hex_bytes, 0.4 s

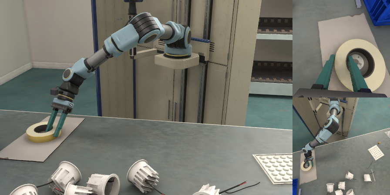R -377 581 1088, -30 79 -53, -87 0 49, 35. Camera 1370, 0 37 93, 100 0 0

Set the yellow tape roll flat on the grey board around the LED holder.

7FE7EF8018008008008F1
